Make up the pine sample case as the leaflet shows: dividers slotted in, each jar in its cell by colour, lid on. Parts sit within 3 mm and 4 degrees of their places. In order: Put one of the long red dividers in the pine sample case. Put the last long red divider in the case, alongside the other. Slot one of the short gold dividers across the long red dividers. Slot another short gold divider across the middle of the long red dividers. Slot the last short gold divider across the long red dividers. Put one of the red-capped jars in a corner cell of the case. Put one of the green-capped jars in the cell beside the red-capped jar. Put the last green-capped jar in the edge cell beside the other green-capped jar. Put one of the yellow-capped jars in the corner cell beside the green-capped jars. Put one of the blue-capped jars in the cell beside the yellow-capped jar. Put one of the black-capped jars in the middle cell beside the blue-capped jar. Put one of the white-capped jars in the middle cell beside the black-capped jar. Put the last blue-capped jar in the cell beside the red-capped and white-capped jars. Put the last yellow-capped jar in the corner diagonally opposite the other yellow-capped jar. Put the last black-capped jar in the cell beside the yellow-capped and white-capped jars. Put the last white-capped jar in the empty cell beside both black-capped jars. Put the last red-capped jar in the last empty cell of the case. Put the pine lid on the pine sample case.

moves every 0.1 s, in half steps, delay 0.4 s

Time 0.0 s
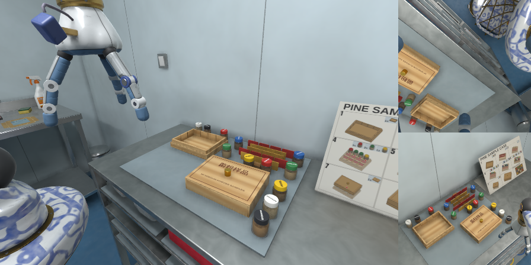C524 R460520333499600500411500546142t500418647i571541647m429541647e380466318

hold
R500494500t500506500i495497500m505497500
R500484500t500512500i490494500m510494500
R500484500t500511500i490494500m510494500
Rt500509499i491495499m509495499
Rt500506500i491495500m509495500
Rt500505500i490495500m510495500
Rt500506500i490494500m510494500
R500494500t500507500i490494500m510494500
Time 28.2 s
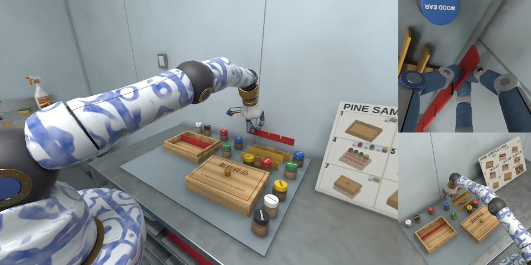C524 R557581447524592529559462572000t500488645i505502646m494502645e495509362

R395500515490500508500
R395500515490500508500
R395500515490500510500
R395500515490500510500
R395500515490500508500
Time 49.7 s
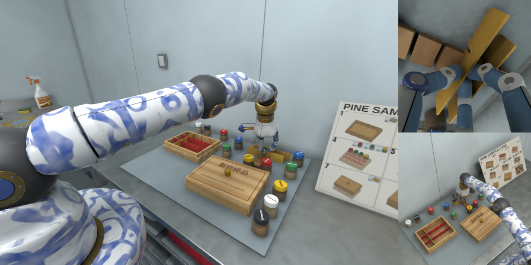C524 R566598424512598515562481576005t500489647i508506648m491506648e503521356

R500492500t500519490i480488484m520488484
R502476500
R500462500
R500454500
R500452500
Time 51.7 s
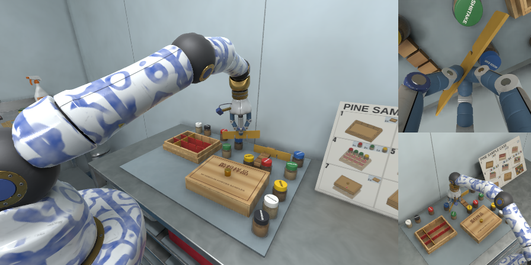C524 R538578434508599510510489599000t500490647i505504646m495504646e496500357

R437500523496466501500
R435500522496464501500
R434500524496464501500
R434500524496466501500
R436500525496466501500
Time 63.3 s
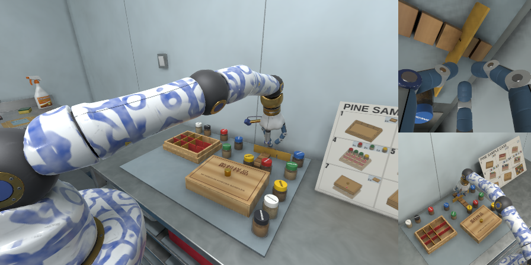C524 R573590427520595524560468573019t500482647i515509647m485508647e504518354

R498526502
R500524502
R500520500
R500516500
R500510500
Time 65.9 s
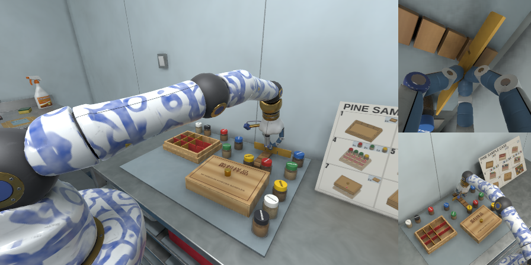C524 R573591427520595524560469573000t500490647i505504646m495504646e504518354

R462466507490474498500
R447478510490468498500
R441488513490466498500e496460489
R438496515488466498500e495472493
R436500516488466500500e490478500
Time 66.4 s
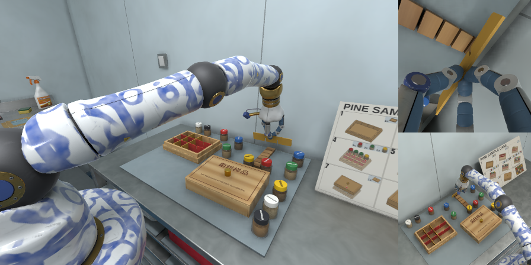C524 R570579428518596522552471581000t500490647i505504646m495504646e502511354

R436500516490466500500
R436498514492464500500
R439500513492466500500
R438500515490466500500
R436500516490466500500
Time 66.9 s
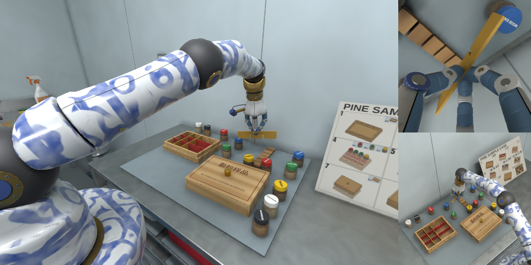C524 R553578431513597518523479595000t500490647i505504646m495504646e500502353

R436498516492466500500
R439498513491464502500
R439500513491464502500
R436500516493466503500
R436500516493466503500
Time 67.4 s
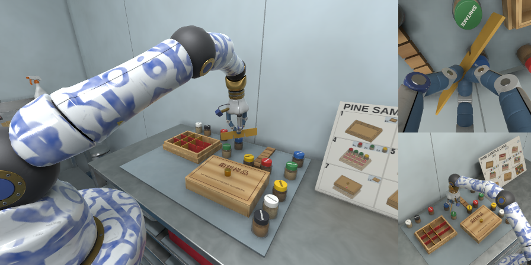C524 R536577436509599514490487599000t500490647i505504646m495504646e496497355

R438500515493466503500
R436500514493464503500
R436498514495464503500
R438500515495466503500
R441504513495466503500e491510515
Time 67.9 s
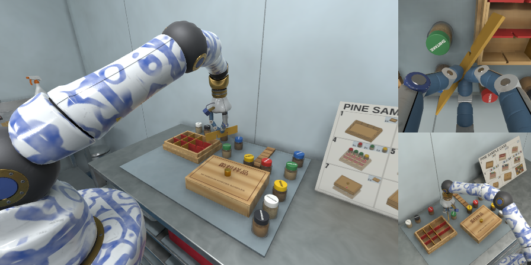C524 R518578439503600509459493591000t500490647i505504646m495504646e492495358

R449512513495468503500
R466520508497476504500
R481526504497484504500
R491528502
R498522502
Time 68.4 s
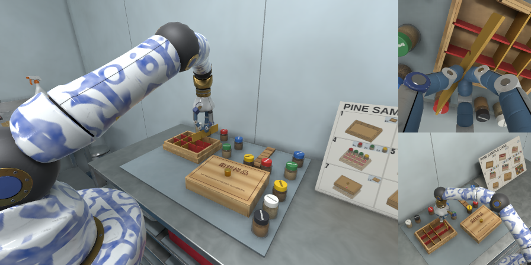C524 R501578443498600504431496572000t500490647i505504646m495504646e489497362

hold
hold
hold
R500504498499500496500
R499508496497500493500
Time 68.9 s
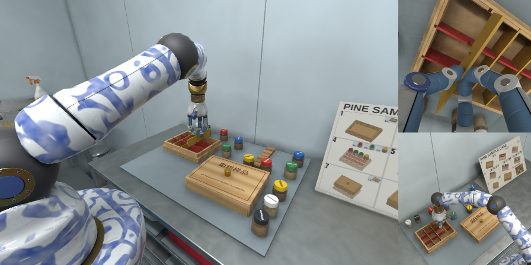C524 R497584444496600502424495565000t500490647i505504646m495504646e489500364

R498508498
R500508498
R500510498
R500508500
R500508500
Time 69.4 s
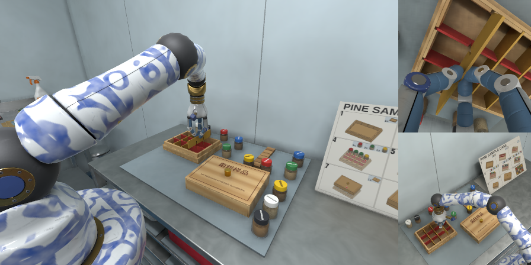C524 R497586443499600501424498565000t500490647i505504646m495504646e488500365

R500508500
hold
hold
hold
R500512500
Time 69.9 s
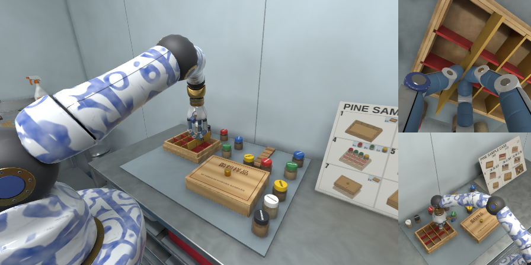C524 R497588443499600501424498565000t500490647i505504646m495504646e488501365

R500522500
R500526500
R500526500
R500520500
R500514500
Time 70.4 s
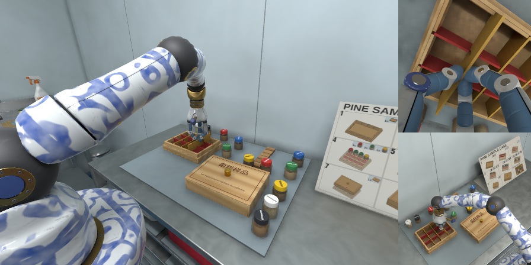C524 R497591443499600501424498565000t500490647i505504646m495504646e488502365

hold
hold
R500500500
hold
Rt500514492i485491489m515491489
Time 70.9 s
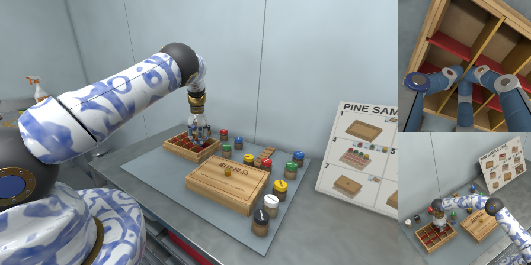C524 R497596443499600501424498565000t500490647i505504646m495504646e489504366

Rt500505498i495497497m505497497
Rt500499500i501500500m499500500
Rt500499500i501500500m499500500
Rt500498500i501500500m499500500
Rt500498499i502501499m498501499
Rt500495500i506503500m495503500
Rt500494499i509504500m493503500
Rt500497500i510504501
Ri511504502
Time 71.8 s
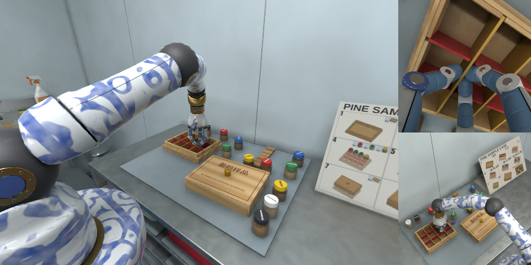C524 R497596443499600501424498565004t500487647i507505647m493505646e489504366

R498498500i511504503m496501501
R498488500i511504504m495501502
R498478500i511504504
R498472498i509503503m498501501
R498472498i506501502m501500500
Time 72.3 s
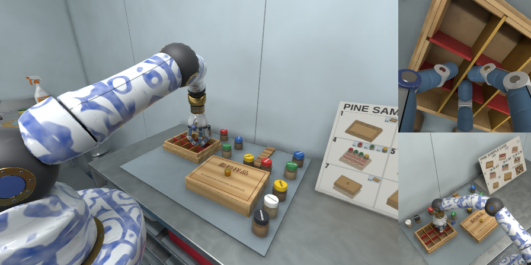C524 R497596443499600501424498565014t500483647i510507644m488508645e489504366

R500484500i497498500
Ri494498499
hold
Ri496499499
R500496498t500497500i500500499m498501500
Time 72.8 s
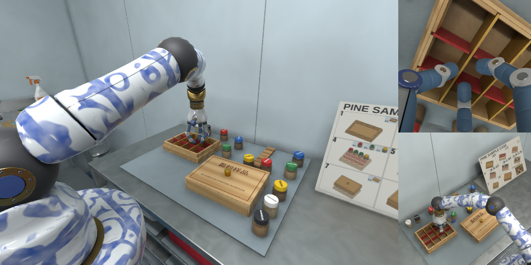C524 R497590443499600501424498565024t500483647i522511648m484509647e488501365

R505484495500502500500t500492500i506503500m493504500
R512470488498504500500t500487500i511507500m488507500
R534466472498506500500t500488500i511507500m489507500
R555470456500508500500e528478459
R572480444500510500500i504502500e536482452
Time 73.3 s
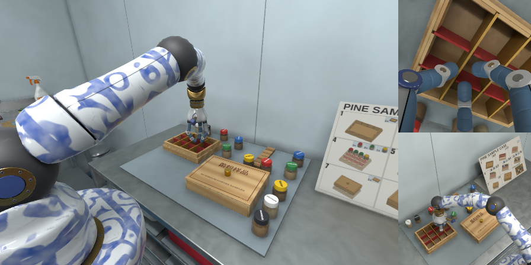C524 R497589443499600501424498565021t500481647i516509647m484509647e488500365

R579494440500510500500e536488452
R579500440498510500500e531492453
R579500436498510500500e529494455
R581500436498510500500e527498456
R581500436498510500500e526502458
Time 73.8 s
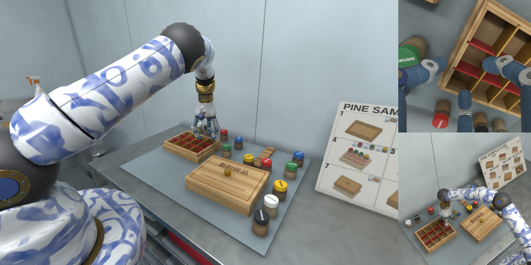C524 R511582433499600501429499571048t500468647i528516647m472516647e495495354

R579500438500510500500
R579500438500510500500
R581500438498510498500
R579500438498510498500
R574502443500508500500
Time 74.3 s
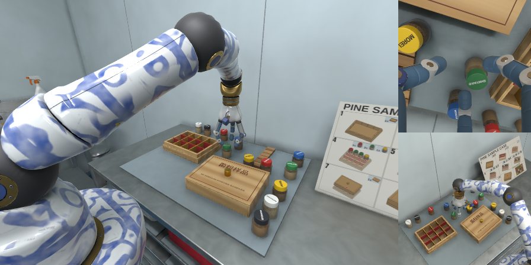C524 R533582416499600500436499577049t500468647i528516647m472516647e503495342

R565508447500508500500
R543520465498506500500
R521524486498504498500
R507516495
hold
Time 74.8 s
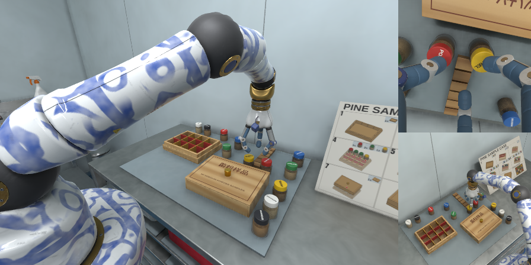C524 R554583399499600501443499582049t500468647i528516647m472516647e508498335

R500500500500500500500
hold
hold
R495512503
R495524505
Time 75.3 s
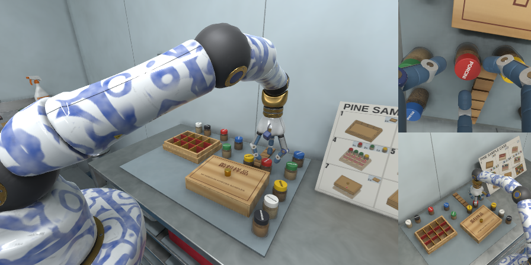C524 R558587396500600500446500584049t500468647i528516647m472516647e509500334

R497526506
R500522502e507516497
R498514500
hold
hold
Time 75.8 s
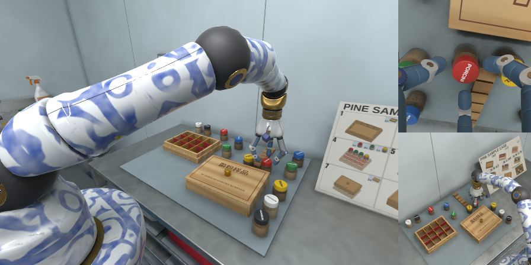C524 R558590396500600500446500584049t500468647i528516647m472516647e510502335

hold
Rt500503500i497498500m503498500
Rt500505500i496497500m505497500
Rt500505500i496497500
Rt500505500i495497500m505497500
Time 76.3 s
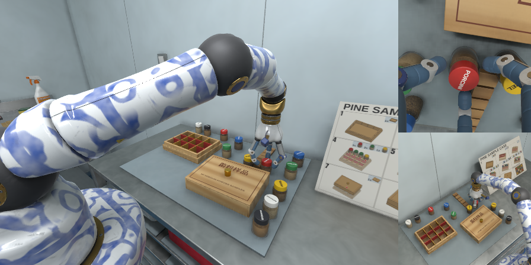C524 R557593397500600500446500584049t500468647i528516647m472516647e510504335

Rt500505500i495498500m505497500
Rt500505500i495498500m505497500
Rt500505500i495497500m501499500
Rt500502499i499499499m502498499
R500500500t500505497i494496497m508495496
Rt500509496i490494495m513492494
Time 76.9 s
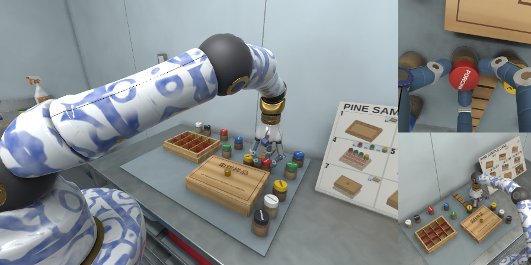C524 R557593397500600500446500584033t500475647i521512647m479513647e510504335

R500496500m512493495
R500480500m511493496
R498462500
R491442502t500508497m510493495
R482428509
R457432522t500510497i488494495m512492494
R430446536t500511496i487493494m513491494
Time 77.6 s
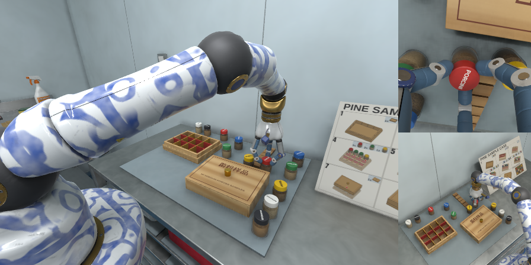C524 R557589397500600500446500584030t500477646i520511646m480512647e510501334

R414468545500498500500i486492493m514491493
R409488548t500511495
R407498550e477482522
R407498550500498502500e479486525
R407498550e476488530
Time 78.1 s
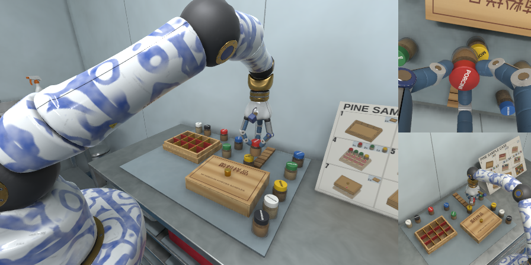C524 R544574404501600500445500584030t500477647i520511646m480512647e503489336

R407498550
R407500550
R407500548
R412500546
R421500542500498502500
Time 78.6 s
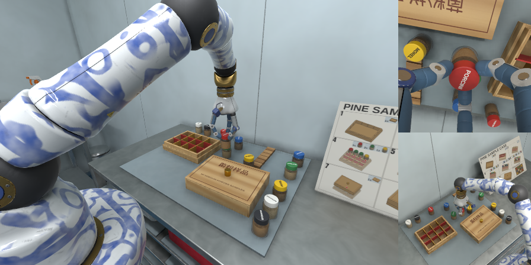C524 R518573417500600500444500583030t500477646i520511646m480512647e496484343

R443506530
R468514518
R486510508502500500500
hold
hold
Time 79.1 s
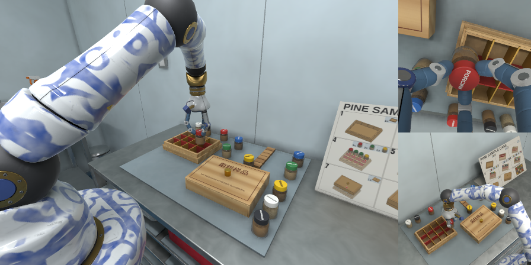C524 R496574429500600499444501583030t500477646i520511646m480512647e488484352

hold
R500514500498500500500
R498530500
R498540502498500500500e510522510
R500542500
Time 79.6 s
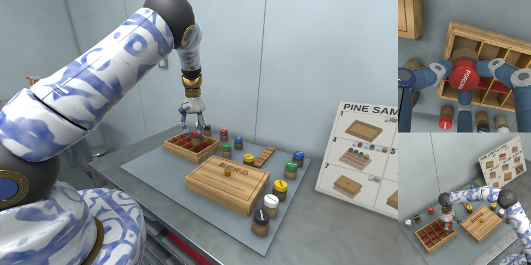C524 R495575430500600500444500583030t500477646i520511646m480512647e488484353

R502542500
R500540500
R500532500
R500522500
R500510500
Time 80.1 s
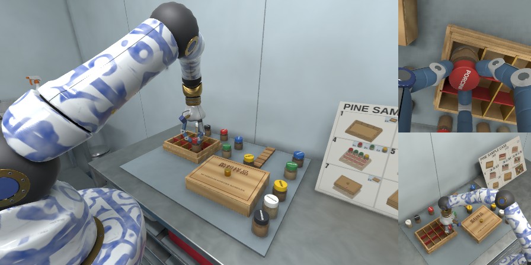C524 R494586430500600498444502583030t500477646i520511646m480512647e490489356

hold
hold
hold
Rt500506498i493496497m507495497
Rt500501500i499500500m501500500
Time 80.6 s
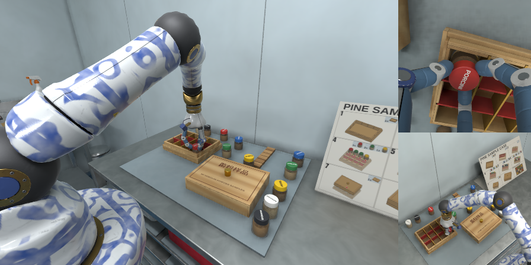C524 R494591430500600498444501583030t500477646i520511646m480512647e490492358

Rt500499500i501500500m499500500
R500502500t500498500i501501500m499501500
Rt500498500i502501500m498501500
R500500500t500497500i502501500m498501500
Rt500493500i506504500m493504500
Rm494503500
hold
Ri502501500
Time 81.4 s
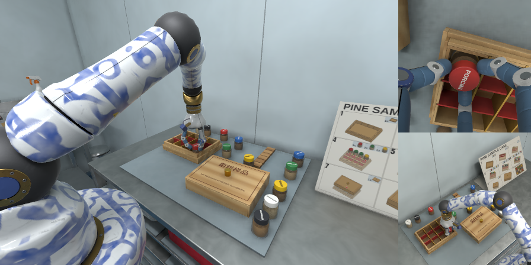C524 R494591430500600498444502583036t500473647i522513647m478513647e490492358

hold
hold
R500490500
R500474500500502500500
R516462499500506500500
R549458499502514500500
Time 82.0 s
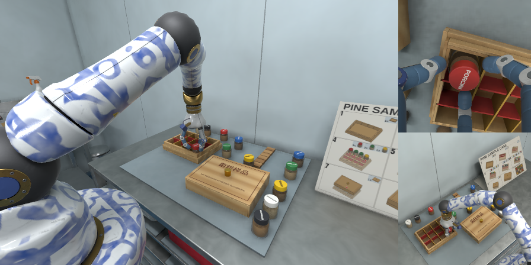C524 R494591430500600498444502583049t500467647i528516647m472516647e490492358

R578468498502520500500
R596486498500522500500
R600498499500522500500
R598504498502522498500
R578512498502520498500
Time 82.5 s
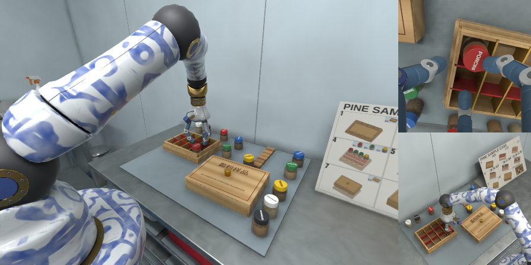C524 R504582430500600499452501588049t500467647i528516647m472516647e491490355

R545524498502512498500
R520524502500506498500
R506512501
R500502500
hold
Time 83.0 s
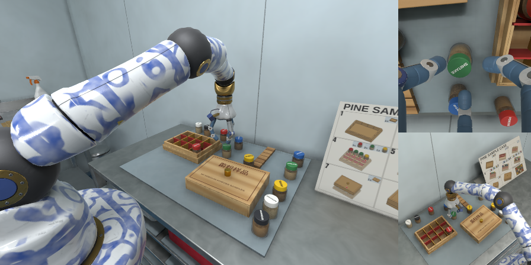C524 R526585430500600500468500595049t500467647i528516647m472516647e496500357

hold
R500512500
R500524500
R500526500e509516498
R500522500
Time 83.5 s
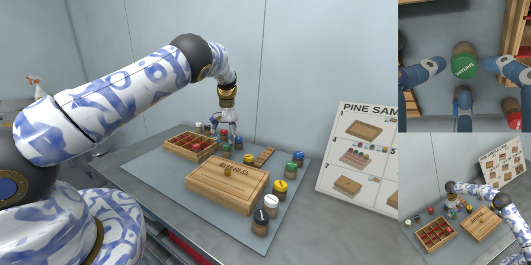C524 R527587430500600500469500595049t500467647i528516647m472516647e496501357

R500514500
hold
R500500498
hold
hold
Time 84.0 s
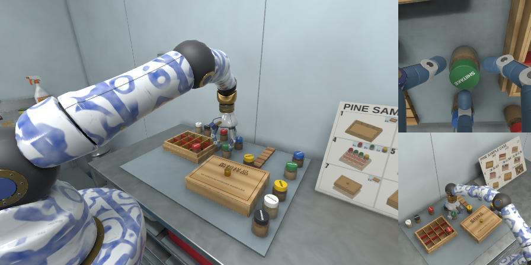C524 R527592430500600500469500595049t500467647i528516647m472516647e497504358

hold
Rt500506500i496497500m505497500
hold
Rt500506500i496498500m505497500
Rt500506500i495498500m505497500
Rt500506500i496498500m505497500
Rt500506500i496497500m505497500
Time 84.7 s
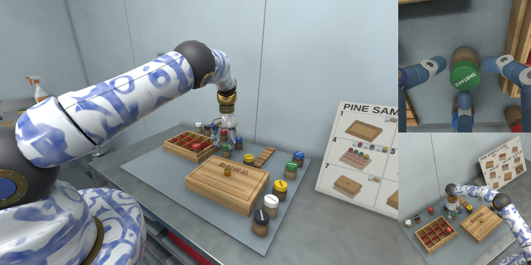C524 R527593429500600500469500595044t500470647i526515647m474515647e497504357

Rt500500499i496497500m501499499
Rt500504498i496498498m506496497
Rt500509496i491495495m511493494
R500500500i490495495m512493494
R500490500m511494495
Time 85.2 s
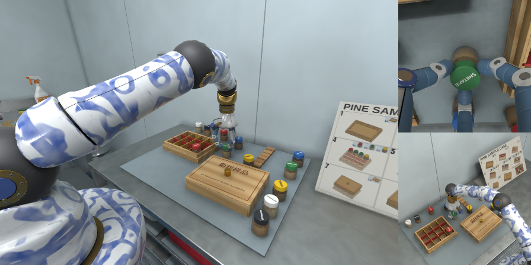C524 R527592429500600500469500595032t500477647i521512647m479513648e497504357

R500476500t500509497i491495496
R498456500502502500500
R494438501502504500500
R475432503500506502500t500509496i489494495m512492495
R445438510498510502500t500511495i488493494m513491494
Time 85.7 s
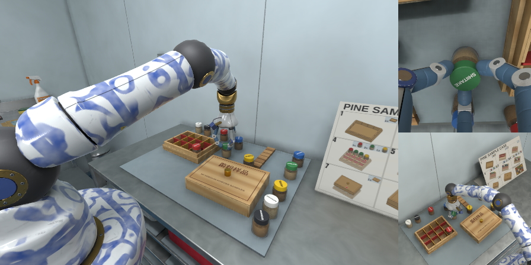C524 R527590430500600500469500595030t500478647i520512646m480512646e497503357

R424452514498514500500t500512495i486492494m514491493
R411472518500514500500
R407488519500514502500m515491493
R405496519500514502500
R409498517500512502500e473484513
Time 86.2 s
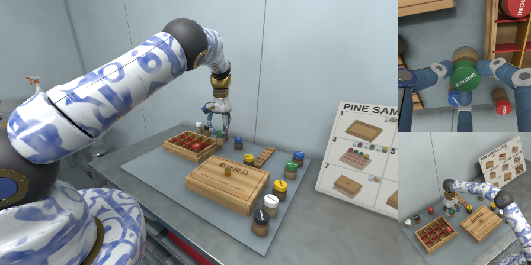C524 R516575432500600500477500597030t500478646i520512646m480512647e492492356

R415500516500512502500
R432504514500510502500
R455508510500506502500
R477508506500504502500
hold
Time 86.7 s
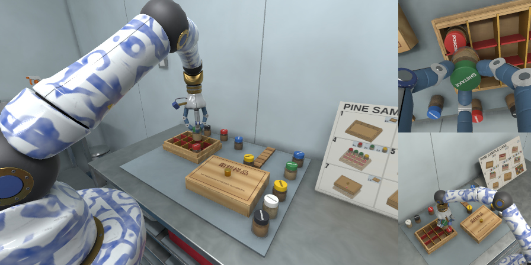C524 R492573436500600500490500599030t500478646i520512646m480512647e483485359

hold
hold
R500514498
R501530496498500502500
R500540498
R500544500
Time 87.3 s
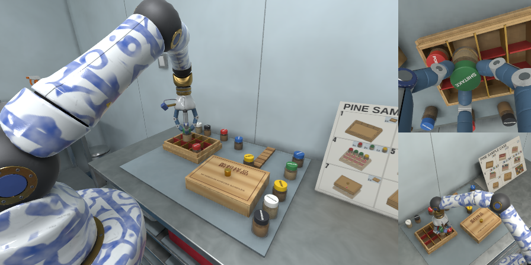C524 R485575438499600499493501600030t500478646i520512646m480512647e481485361

R500544500
R502542500
R502534500
R500524500
hold
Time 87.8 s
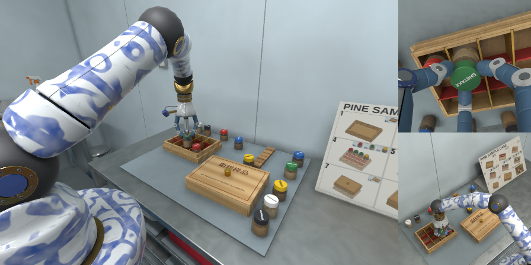C524 R485584437498600498493502600030t500478646i520512646m480512647e482490364

hold
hold
R500500500t500509497i489494496m510493496
Rt500503499i496498499m504498499
Rt500499500i501500500m499500500
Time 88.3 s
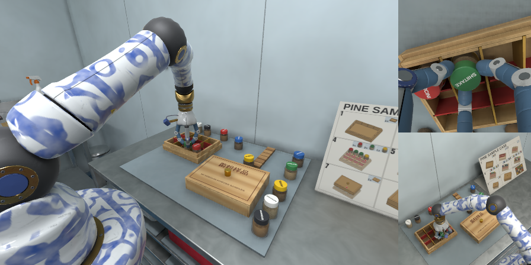C524 R485591437498600498493502600030t500478646i520512646m480512646e483492365

Rt500499500i501501500m499501500
Rt500498500i501501500m499501500
Rt500498500i502501500m498501500
Rt500494500i505503500m495503500
Rt500492500i506504500m494503500
Ri504502500
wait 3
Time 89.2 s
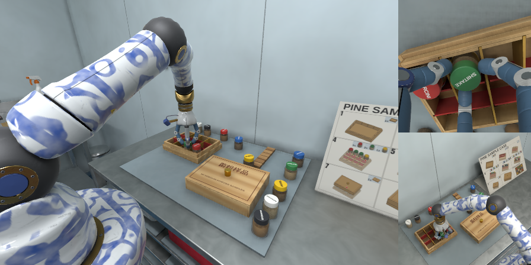C524 R485591437498600498493502600041t500472647i525515647m476515647e483492365

R500498498
R500482498
R505464497
R530458483500500498500e513480474
R559464466
R582478456502500498500
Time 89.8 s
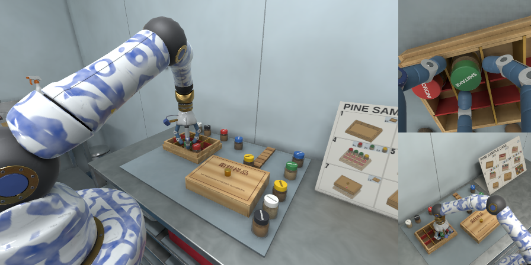C524 R485590437498600498493502600049t500467647i528516647m472516647e483491364

R591492450
R595498449500502498500
R595500449
R595500449500500498500
R596500447
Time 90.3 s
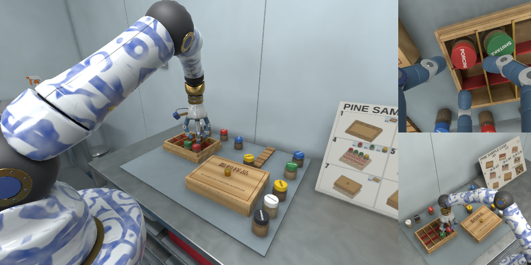C524 R502582429500600500493500600049t500467647i528516647m472516647e489487355

R598500447501500496500e534514462
R596500447
R595500449500502498500
R595498449
R595500449500500498500
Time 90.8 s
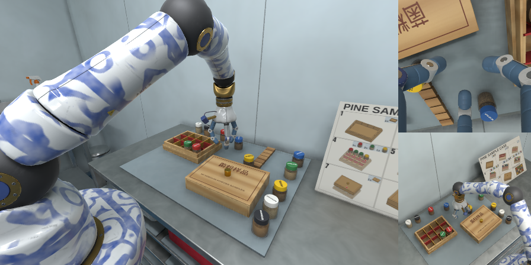C524 R528582415501600501493499600049t500467647i528516647m472516647e498488344

R595500449503500496500
R596500447
R593500449501502496500
R589504452
R582508456
